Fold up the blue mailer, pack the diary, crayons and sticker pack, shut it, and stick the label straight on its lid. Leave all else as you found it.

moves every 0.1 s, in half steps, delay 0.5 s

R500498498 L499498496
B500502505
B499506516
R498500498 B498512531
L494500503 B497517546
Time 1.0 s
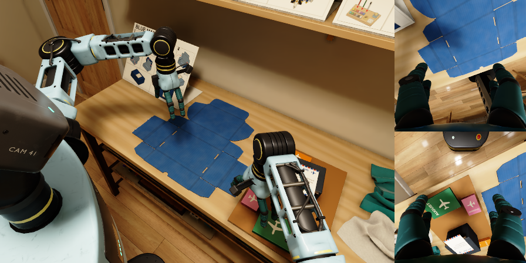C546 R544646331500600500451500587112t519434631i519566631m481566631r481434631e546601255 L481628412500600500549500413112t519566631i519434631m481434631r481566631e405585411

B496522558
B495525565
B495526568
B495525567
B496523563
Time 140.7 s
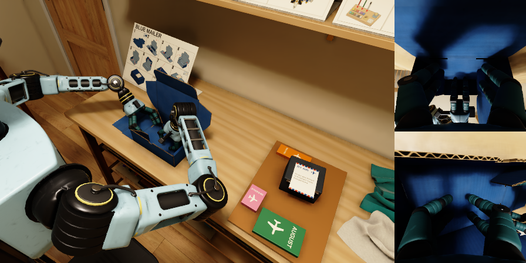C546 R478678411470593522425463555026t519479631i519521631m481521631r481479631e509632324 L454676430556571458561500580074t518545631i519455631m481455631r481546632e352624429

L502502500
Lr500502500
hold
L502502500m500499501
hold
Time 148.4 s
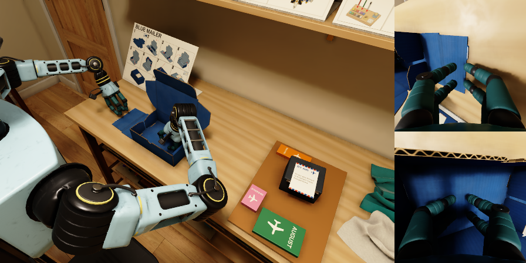C546 R478679411470593523426462555018t518485629i519520631m481520631r481486629e509632324 L419675456539587470430549553011t518514631i519486631m481486631r481514631e337611429

L512504490t500501500
hold
Lt501502500
L505502495498500498500
L503502495495500495500
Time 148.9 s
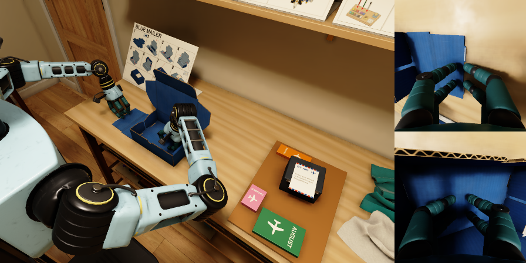C546 R478679411470593523426462555018t518485629i519520631m481520631r481486629e509632324 L420679455530593477426537556011t518513631i519486631m481486631r481514631e340612430

L499502496485500482500
L498500498476500468500
L494498501465500455500
L494496501462500450500
L494492503460500446500t500499500
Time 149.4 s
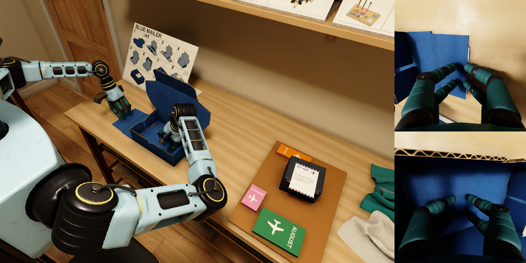C546 R478679411470593523426462555019t518485629i519520631m481520631r481486629e509632324 L422679455530593478426537556012t519514631i519486631m481486631r481514631e340612430

L496490503462500448500t499499500r500498500
L498490500472500460500t499498500
L502490498481500473500t499497500r500496499
L505486495484500477500t500496500r500495499
L509478492481500473500t500496499r500494499
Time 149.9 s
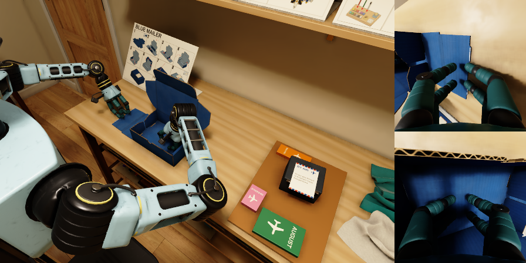C546 R478679411470593523426462555019t518485629i519520631m481520631r481485629e509632324 L421679455548579463437561548013t519515631i519486631m481486631r481516631e338615428

L514470489481500473500t500496499
L518462487481500475500t500496499r500495499
L523462482484500479500e506504501
L527466479486500480500
L528472477489500484500t500501500
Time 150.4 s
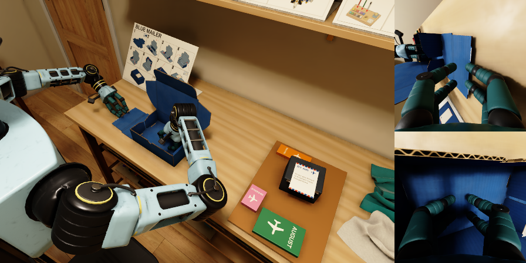C546 R478679411470593522426463555020t519484629i519520631m481520631r481485630e509632324 L420676456566556449456583534014t518516632i519486631m481486631r481517632e339620427

L528480477490500488500r500501501
L521488482492500491500t500504501r500503501
L510496490497500496500t500505502r500505501
L489504506503500504500t500506502
L469514522510500512500t500507503r500507502
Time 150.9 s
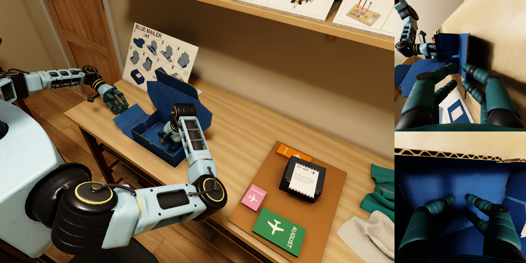C546 R478679411470593522425463555020t519484629i519520631m481520631r481484630e509632324 L423669454574538444470592523008t518510630i519486631m481486631r481510630e340622427

L457538530516500521500t500507502r500507502
L455556533521500527500t500503501r500503501
L468548524518500523500t500499500r500501500
L482528513t500498499r500499500
hold
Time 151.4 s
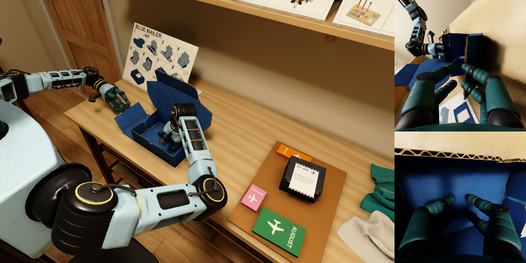C546 R478679411470593522426463555020t519484629i519520631m481520631r481484630e509632324 L425666452575533443474594520008t518510630i519486631m481486631r481510630e340622426

hold
hold
hold
L498506502497500496500t500505500i500495500m500495500r500504500
L499512504495500495500
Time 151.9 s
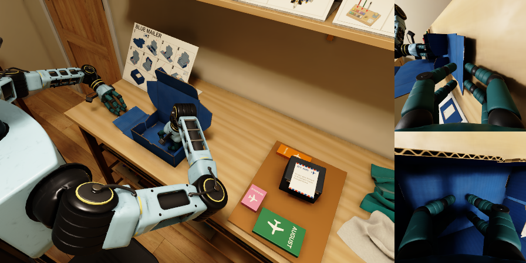C546 R478679411470593523426463555019t519484629i519520631m481520631r481485630e509632324 L418675457569549447461587530013t518515632i519486631m481486631r481515631e340621427

L513512494495500495500
L531508478
L545504465m500499500
L546504463
L535502471
hold
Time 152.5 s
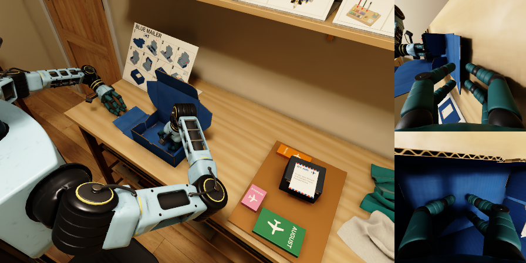C546 R478679411470593523426463555019t519484629i519520631m481520631r481485630e509632324 L417676458569549447461587530019t518518631i519483631m481483631r481517631e341621427

hold
hold
hold
Lt500496501i500506500m500505500r500494500
hold
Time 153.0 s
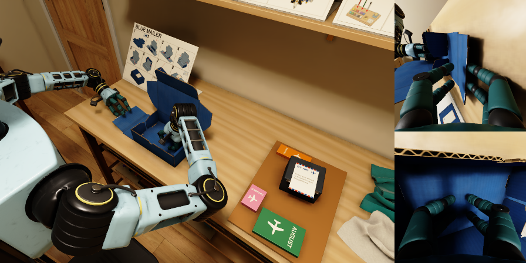C546 R478679411470593523426462555019t519484629i519520631m481520631r481485630e509632324 L423677454570548447462588529021t518519631i519481631m481481631r481519631e341622427

L502502498t500495500i500506500m500505500r500494500
Lt500494500i500506500m500505500r500494500
Lt500494500i500506500m500505500r500494500
Lt500494500i500506500m500505500r500493500
Lt500494500i500506500m500505500r500493500
Lt500495499m500505499r500498499
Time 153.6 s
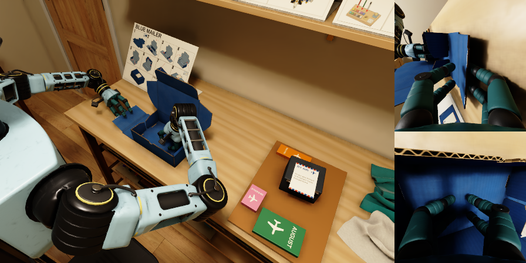C546 R478679411470593523426463555019t519484629i519520631m481520631r481485630e509632324 L425677452570548446462588529015t518516632i519485632m481484631r481515632e341623427

Lt500497499i500505498m500503499r500496498
Lt500495497i500510495m500507496r500491495
Lt500491495i500514492m500512494r500486493
Li500515492m500512494r500485493
hold
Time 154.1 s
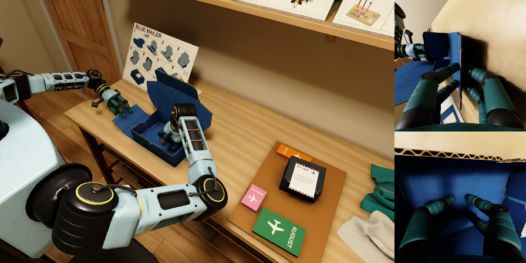C546 R478679411470593523426463555019t519484629i519520631m481520631r481485630e509632324 L425677452570547446463588529000t518508632i519492632m481491631r481508632e341623427

L500502500i500514493
L500504500
L500508500
hold
L502498498503500504500
L505486495508500509500
L512464490516500521500
L520444484526500532500
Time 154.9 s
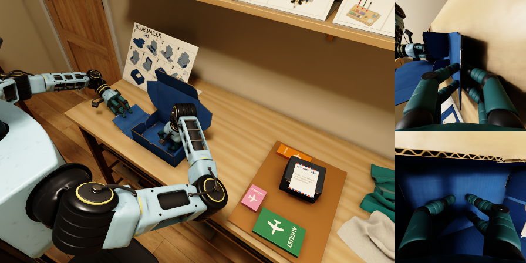C546 R478679411470593523426462555019t519484629i519520631m481520631r481485630e509632324 L425677452570547446463588529000t518507631i519493631m481493631r481507631e342623427

L530426476533502545500
L539420469538502552500
L548420461543500555500
L555426455545500555500
L564434450545500555500
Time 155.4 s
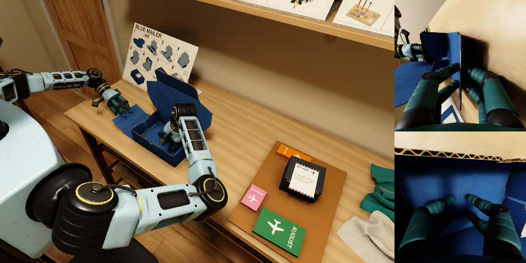C546 R478679411470593522426463555019t519484629i519520631m481520631r481485630e509632324 L426676452568553448458585532000t518507631i519493631m481493630r481507631e340621427

L570444447543500557500
L575456444543500557500
L579468441545500559500
L580480439545500557500e674452495
L578492439543500555500
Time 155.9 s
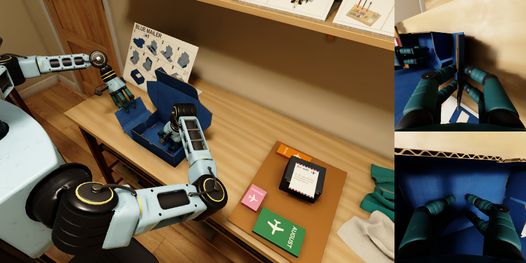C546 R478679411470593522426463555020t519484629i519520631m481520631r481485630e509632324 L432663447546581464435558549000t518507631i519493631m481493631r481507631e341609431

L571502444540500550500
L562510450535502545500t500493497i500516492m500513494r500488494
L546512463526502534500
L530510474518502521500
L517502483510500510500
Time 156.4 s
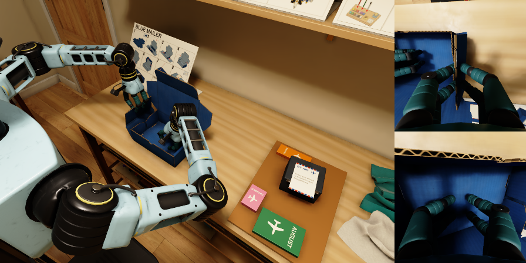C546 R478679411470593522426463555020t519484629i519520631m481520631r481485630e509632324 L447653436504600496421505560000t518506630i519492632m481492631r481506631e368599435

hold
hold
hold
hold
L489492506490502488500t500496499i500508497m500507497r500493498
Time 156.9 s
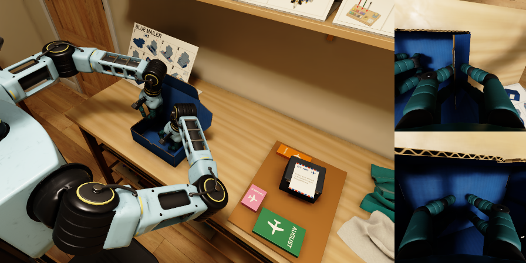C546 R478679411470593522426463555019t519484629i519520631m481520631r481485629e509632324 L458655428475595519425468557000t518507631i519492632m481492631r481507631e396595426

L469484522479502475500t500499500i500499500m500500499r500501500
L442482541466502459500t500502500i500498500m500498500r500502500
L421486557456500447500t500504500i500496500m500496500r500504500
L409498567450500438500t500506500i500494499m500495500r500506500
L407508570450500436500t500506500i500495499
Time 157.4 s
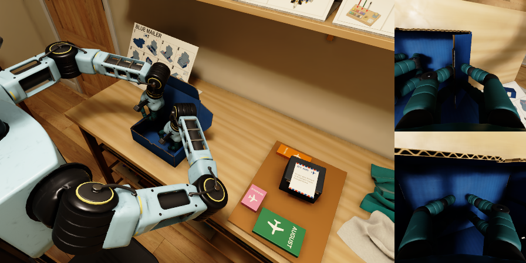C546 R478679411470593522426463555019t519484629i519520631m481520631r481485629e509632324 L458655427473594522425465556000t518507631i519492632m481492631r481507631e398595425

L414508564457500443500t500503500i500497499m500498500
L425502556465498455500
L437482546476498468500
L446468538481500475500i500501500
L443484533476500470500
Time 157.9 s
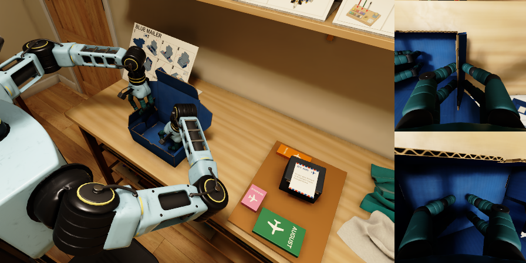C546 R478679411470593523426462555019t519485629i519520631m481520631r481485629e509632324 L450652434496600503421495561005t518510631i519489632m481489631r481510631e371598435

L434514528466500457500
L425538526460500448500
L425550524457500443500
L441562513457498441500
L461576499457498441500
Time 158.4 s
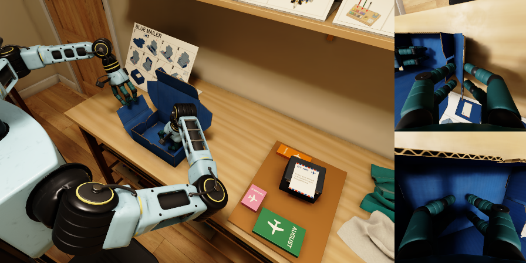C546 R478679411470593523426462555019t519484629i519520631m481520631r481485630e509632324 L435652445530593477426538556013t518514631i519485631m481486631r481514631e344603433

L477588486457498441500
L486590478459498444500
L492566481472498460500
L498536488486498478500
hold
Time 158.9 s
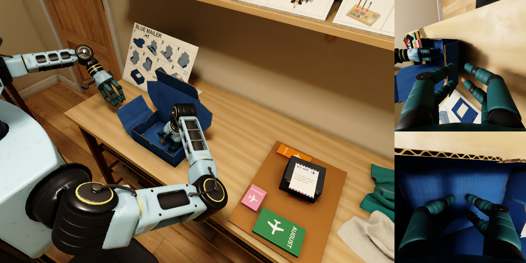C546 R478679411470593523426463555020t519484629i519520631m481520631r481484630e509632324 L420657450560565453448576540012t518514631i519486631m481486631r481514631e330609426

hold
hold
hold
L534496476498502498500t500512500i500488500m500488500r500512500
L565490454495504495500
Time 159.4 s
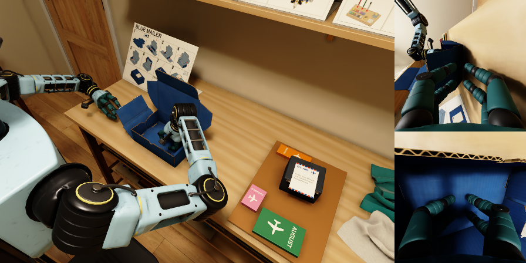C546 R478679411470593523426463555020t519484629i519520631m481520631r481484630e509632324 L417671447576529442477596517012t518514631i519486631m481486631r481514631e334622424

L574480446
L561472454i500495500
L548468461
L543470466
L545474465
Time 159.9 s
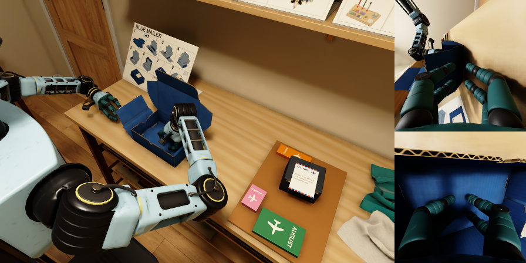C546 R478679411470593523426463555020t519484629i519520631m481520631r481484630e509632324 L420672445577527441479596516023t518520631i519481631m481481632r481519631e334622424

L545480465e509494506
L546486463
L546490463500500502500
L543492466508500513500m500499499
L535492471519500527500
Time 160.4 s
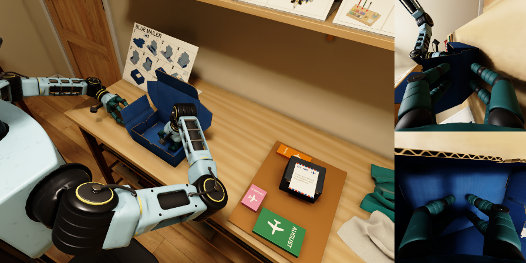C546 R478679411470593523426463555020t519484629i519520631m481520631r481484630e509632324 L432666436576525440481597515036t518526631i519474631m481474631r481526631e336623424

L528494477535500545500
L523496480548500560500m500499500
L521500482556500571500
L520504484560500574500
L518508489555500567500m500500501
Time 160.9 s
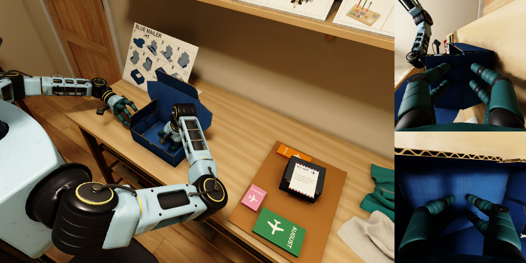C546 R478679411470593523426463555020t519484629i519520631m481520631r481484630e509632324 L441664429575529441477596517036t518526631i519474631m481474631r481526631e338622426

L515510493547498559500
L511512494541498549500
L509516494539500548500
L511524492543500555500m500501500
L511532492546500563500
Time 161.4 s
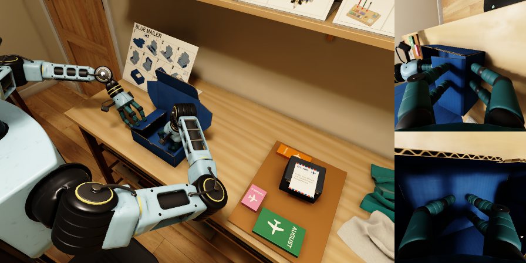C546 R478679411470593523426463555020t519484629i519520631m481520631r481484630e509632324 L445665425551575458440566546036t518526631i519474631m481473630r481526631e343610431

L511536494548500560500
L507538495542500551500
L504534497531500539500
L500532498521500527500
L498520498513500514500
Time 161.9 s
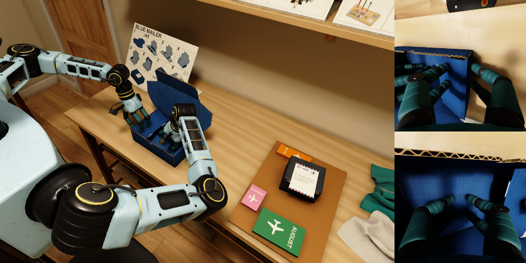C546 R478679411470593523426463555020t519484629i519520631m481520631r481484630e509632324 L447668424518597485423524560036t518526631i519474631m481474631r481526631e359602435

L498512498e519494494
Li500501500e510492498
Re498504500 L498502500
Le502500500
hold
